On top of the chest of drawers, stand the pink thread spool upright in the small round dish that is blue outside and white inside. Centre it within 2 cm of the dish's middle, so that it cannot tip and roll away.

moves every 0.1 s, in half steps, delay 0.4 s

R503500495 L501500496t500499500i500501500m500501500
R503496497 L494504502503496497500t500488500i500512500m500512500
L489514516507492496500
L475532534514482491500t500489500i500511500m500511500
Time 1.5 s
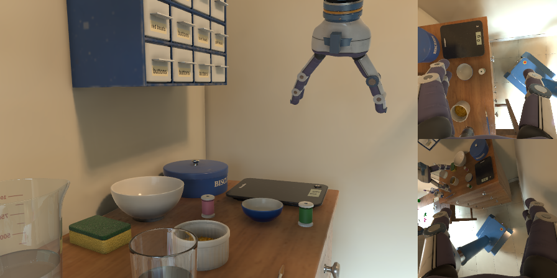C508 R653468459432573498543543579126t500425646i512574647m488574647e721417379 L557505414511591540585512449126t500575645i512426647m488426647e573415316

L465546546521474487500t500492499i500510499m500510499
L450556544527462487500t500494500i500511500m500511500
R503498495 L434560537532448487500t500494500i500511500m500511500
L420556520532440489500t500494500i500511500m500511500
L413548510529434499500t500493500i500505500m500505500
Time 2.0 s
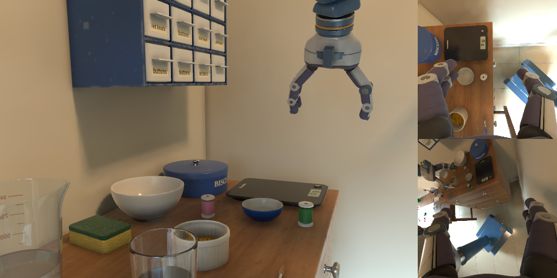C508 R653468459432573498543543579126t500425646i512574647m488574647e721417379 L553511422512586549591510460104t500561646i512440647m488440647e566419321

L413540500518430502500t500492500i500505500m500505500
L417536486507434502500t500492500i500503500m500503500
L419530479504436501500t500498500i500506500m500506500
L419528479503436503500t500501500i500501500m500501500
L423528477501438504500t500498500
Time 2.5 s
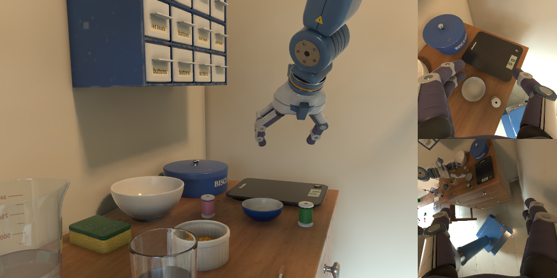C508 R653467459432573498543543579126t500425646i512574647m488574647e721417379 L536526432489571569599507508083t500553646i512453647m488453647e555428327

L434528478499444504500t500491500i500506500m500506500
L444530483499450504500t500498500i500499500m500499500
L458528487499458504500t500499500i500499500m500499500
L469526489499464503500
L480524492501472502500
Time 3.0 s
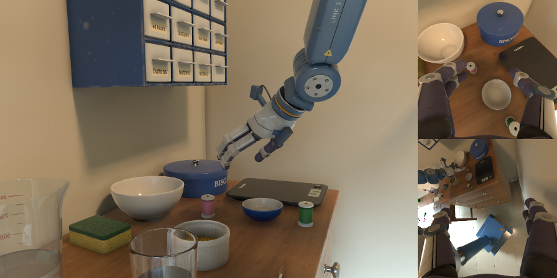C508 R653468459432573498543543579126t500425646i512574647m488574647e721417379 L512535428449569551576508565073t500546646i512456647m488456647e556433341

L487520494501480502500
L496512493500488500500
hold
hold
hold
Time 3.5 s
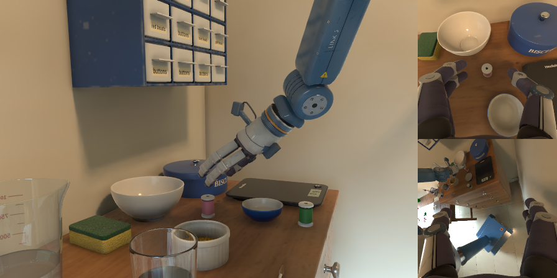C508 R653468459432573498543543579126t500425646i512574647m488574647e721417379 L504542427435568534553508584072t500545646i512456647m488456647e560439353

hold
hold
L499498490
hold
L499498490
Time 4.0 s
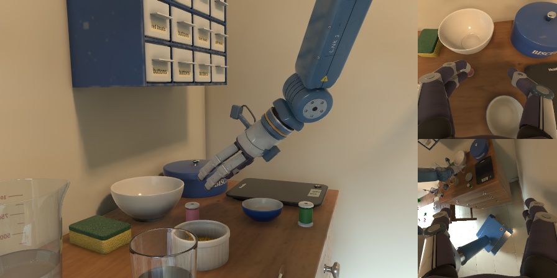C508 R653468459432573498543543579126t500425646i512574647m488574647e721417379 L504543427435568533552508585072t500545646i512456647m488456647e560439354

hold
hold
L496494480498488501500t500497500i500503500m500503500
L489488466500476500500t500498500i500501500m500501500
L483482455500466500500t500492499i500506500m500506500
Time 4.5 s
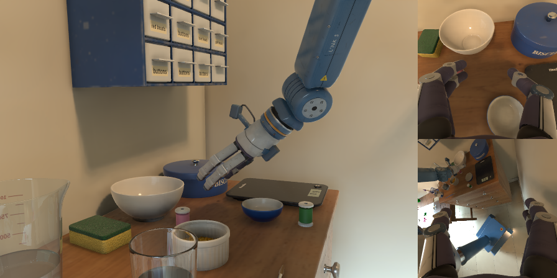C508 R653468459432573498543543579126t500425646i512574647m488574647e721417379 L503543426435568533552508585072t500545646i512456647m488456647e560439353

L478482448500458500500t500496500
L478484448499458498500t500495500i500505500m500505500
L479488456497460499500t500495500i500505500m500505500
L478498465497464499500t500499500i500501500m500501500
L479512475499470498500t500487498i500510499m500510499
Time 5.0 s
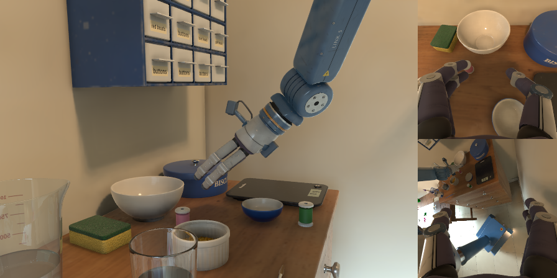C508 R653468459432573498543543579126t500425646i512574647m488574647e721417379 L500540419429569517531508595063t500540645i512460647m488460647e561438353

L480518484500476500500t500498500i500503500m500503500
L484518489498482501500t500490498i500508499m500508499
L493512492t500504500i500499500m500499500
Li500498500m500498500
Lt500506501
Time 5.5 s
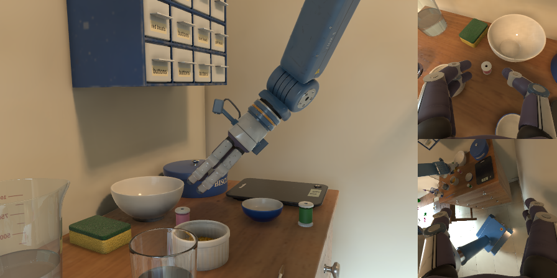C508 R653468459432573498543543579126t500425646i512574647m488574647e721417379 L494540412429570496503508600049t500532645i512466646m488466646e560440355

L499496492t500503501
L497500492t500500501i500500501m500500501
L493514492502498499500t500496500i500503500m500503500
L487528492t500496500i500504500m500504500
L482536489i500503499m500503499
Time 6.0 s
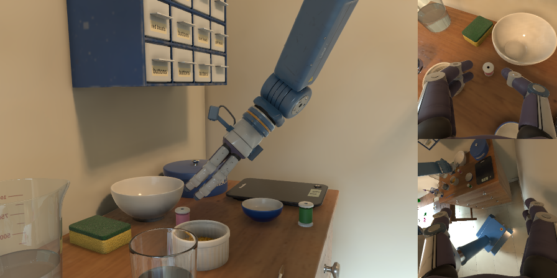C508 R653468459432573498543543579126t500425646i512574647m488574647e721417379 L493543411429570492498509600051t500535645i512466646m488466646e559444357

L482538489t500499500i500501500m500501500
L484536491t500496500i500503500m500503500
L489530491t500495500i500504500m500504500
L490522491t500495500i500505500m500505500
L492516490t500495500i500505500m500505500
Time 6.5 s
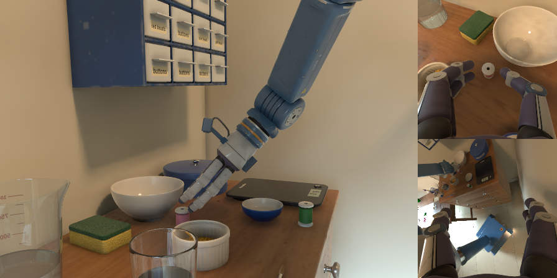C508 R653468459432573498543543579126t500425646i512574647m488574647e721417379 L490549411430571492497508600045t500531645i512470646m488470646e556448359

L495508491t500495500i500504500m500504500
Lt500495500i500504500m500504500
Lt500495500i500504500m500504500
Lt500495500i500504500m500504500
Lt500495500i500504500m500504500
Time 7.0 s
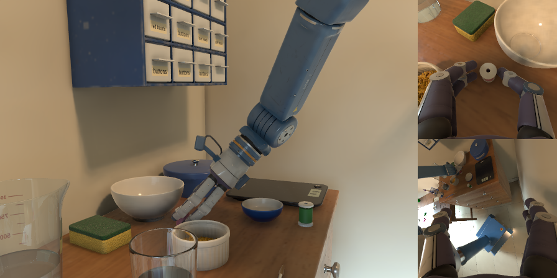C508 R653468459432573498543543579126t500425646i512574647m488574647e721417379 L486557410430571492497508600032t500524645i512475646m488475646e553454361

Lt500495500i500504500m500504500
Lt500495500i500504500m500504500
Lt500495500i500504500m500504500
Lt500501500i500499500m500504500
Lt500502500i500499500m500504500
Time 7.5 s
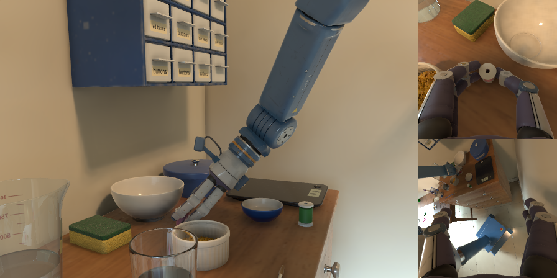C508 R653468459432573498543543579126t500425646i512574647m488574647e721417379 L486557410430570492497508600019t500517645i512481646m488481646e553454361

Lt500497499i500502500m500501500
Lt500493498i500505499m500502499
Lt500489497i500507498m500504498
Li500507498m500506497
Lm500508497
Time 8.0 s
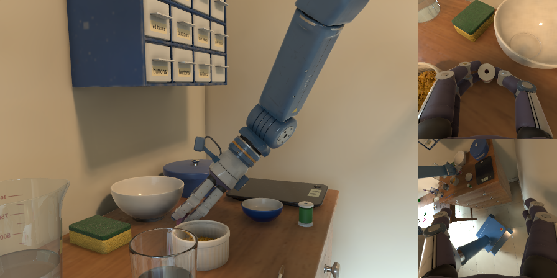C508 R653468459432573498543543579126t500425646i512574647m488574647e721417379 L486557410430570492497508600016t500516646i512482646m488485647e553454361

hold
L502496493
L508486493
L515474495
L524462496500502500500
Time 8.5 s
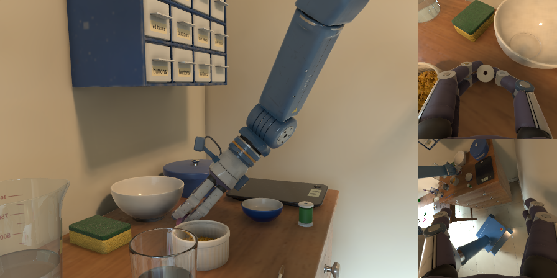C508 R653468459432573498543543579126t500425646i512574647m488574647e721417379 L486557410430570492497508600010t500512645i512485646m488484646e553454361

L534452499499508498500
L546446504499518498500
L556448509499526496500
L559462512498532494500
L558474516498534494500
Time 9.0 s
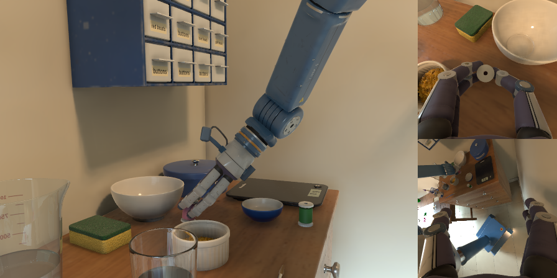C508 R653468459432573498543543579126t500425646i512574647m488574647e721417379 L490551411430571493499508600010t500512645i512485646m488484646e556450360

L556486517498534494500
L559494518498534494500
L561500519499534496500
L561504519499530496500
L558512516499522496500
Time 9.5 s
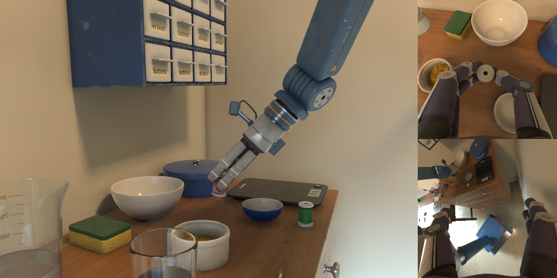C508 R653468459432573498543543579126t500425646i512574647m488574647e721417379 L506541417433574512527509596010t500512645i512485646m488484646e564437354

L553516514499516496500
L536522507499510498500
L522522501
L509514495
L504506492
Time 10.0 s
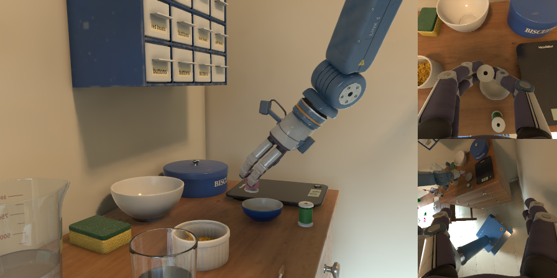C508 R653468459432573498543543579126t500425646i512574647m488574647e721417379 L522542424441576527551509586010t500512645i512485646m488484646e574432356

hold
hold
hold
hold
L501500496
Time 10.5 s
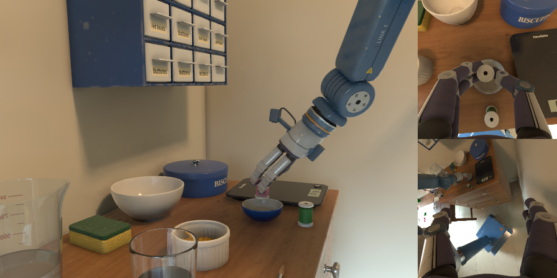C508 R653468459432573498543543579126t500425646i512574647m488574647e721417379 L526546425442576528553509584010t500512645i512485646m488484646e578434360

hold
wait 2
L501512496
L501526496
L501530496
L501528496
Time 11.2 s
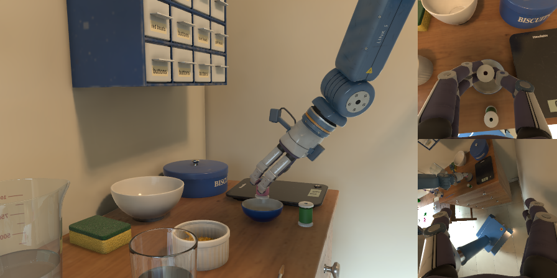C508 R653468459432573498543543579126t500425646i512574647m488574647e721417379 L526546425442576528553509584010t500512645i512485646m488484646e578434360

L502522493
L501516491
L501512491
L501510491t500495498i500503499m500506498
Lt500498499i500501499m500502499
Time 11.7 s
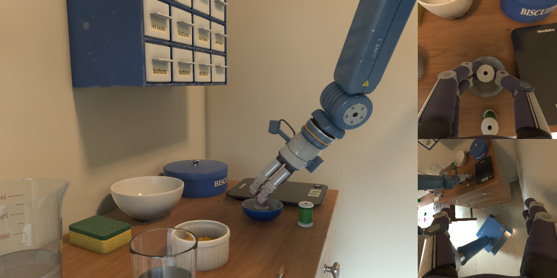C508 R653468459432573498543543579126t500425646i512574647m488574647e721417379 L526552426442577528553509584010t500512645i512485646m488484646e577438363

L500502494t500501500i500499500m500499500
Lt500503500i500497500m500497500
Lt500505500i500495500m500495500
Lt500514500i500490500m500489500
Lt500511500i500493500m500493500
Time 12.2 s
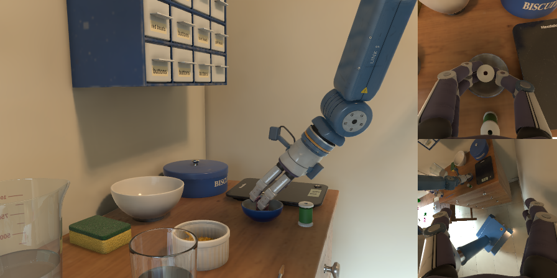C508 R653468459432573498543543579126t500425646i512574647m488574647e721417379 L526555426442577528553509584011t500513645i512485646m488484646e577440365

Lm500497500
hold
hold
hold
hold
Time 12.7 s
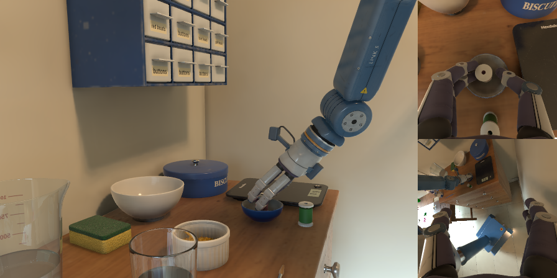C508 R653468459432573498543543579126t500425646i512574647m488574647e721417379 L526555426442577528553509584033t500525645i512476646m488475646e577440365

L501490491t500503500i500497500m500497500
L503478491t500506500i500494500m500494500
L508466487t500505500
L514456485t500505500i500494500m500494500
L525440481t500504500m500496500
L537430477502500499500t500506500i500494500m500494500
L544428475
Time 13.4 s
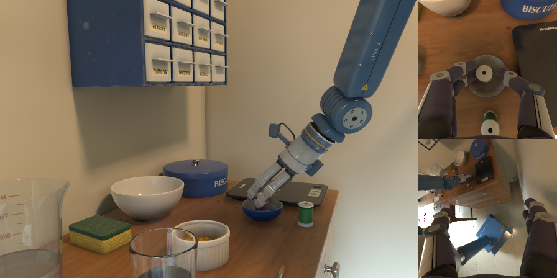C508 R653468459432573498543543579126t500425646i512574647m488574647e721417379 L526552426442576529553509584040t500529645i512472646m488472646e578437362

L546434474t500506500i500494500m500494500
L539448478t500510500i500490500m500490500
L528466484
L515486489
L504496494
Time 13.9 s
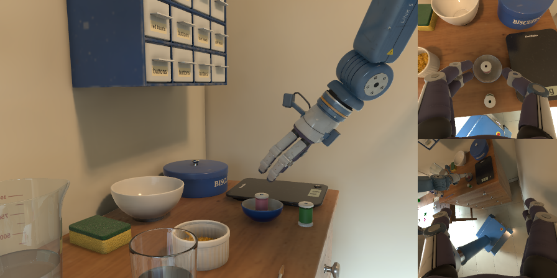C508 R653468459432573498543543579126t500425646i512574647m488574647e721417379 L534535421442576529553508584054t500536645i512465646m488465646e593424353

hold
hold
hold
hold
L503500495
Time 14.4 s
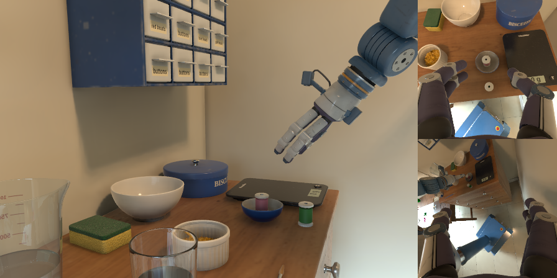C508 R653468459432573498543543579126t500425646i512574647m488574647e721417379 L539528419442576529553508584072t500545645i512456646m488456646e600422350

L503502495
hold
hold
hold
hold
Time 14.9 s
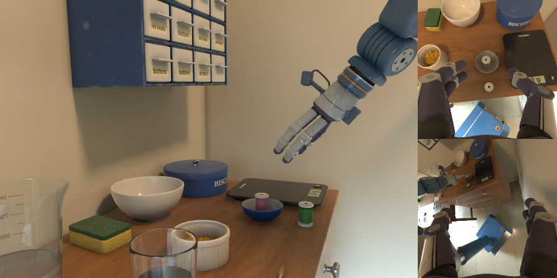C508 R653468459432573498543543579126t500425646i512574647m488574647e721417379 L539528419442576529553508584072t500545645i512456646m488456646e600422350

hold
hold
hold
hold
hold
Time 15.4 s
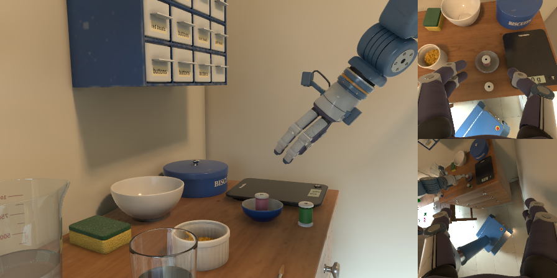C508 R653468459432573498543543579126t500425646i512574647m488574647e721417379 L539529419442577529553508584072t500545645i512456646m488456646e600422350

hold
hold
hold
hold
hold
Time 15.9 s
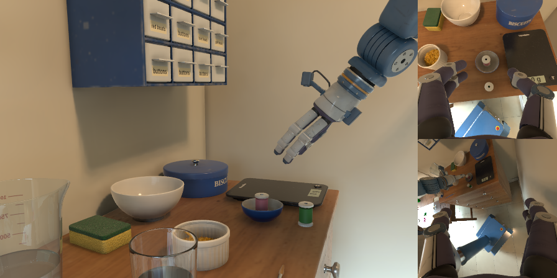C508 R653468459432573498543543579126t500425646i512574647m488574647e721417379 L539529419442577529553508584072t500545645i512456646m488456646e600422350

done
